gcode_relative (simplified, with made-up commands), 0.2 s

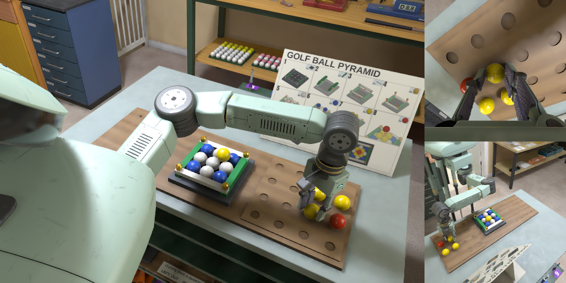R 535 -455 47, 0 0 -100, 70 71 0, 39. Base. Camera -50 -296 703, 75 14 -64, 22 -98 4

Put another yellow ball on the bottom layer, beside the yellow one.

G91 G1 X0.4 Y1.0 Z3.0 A0.0 B0.0 C0.0 S29.1
